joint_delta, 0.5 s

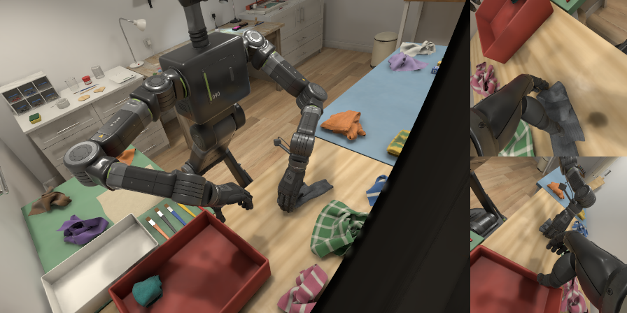R joints 74 72 -81 101 118 -68 -69, 388 -296 980, 1 0 -100, 0 100 0, 60, tips 15 9 124, 21 84 125, 4 84 125, -13 85 122, -28 87 109. L joints 53 11 -71 82 62 -76 -29, 410 -43 837, 2 29 -96, 3 96 29, 96, tips 15 11 123, 21 -104 125, 4 -105 125, -13 -105 122, -28 -103 103. Torso joints 357. Base. Camera 843 -561 1619, -63 44 -64, 68 72 -17

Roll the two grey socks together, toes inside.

R500500500499500500500501t500500500i500501500m500500500r500500500l500500500 L479513513495512535471499t500499500i500501500m500502500r500501500l500501501 B500500500
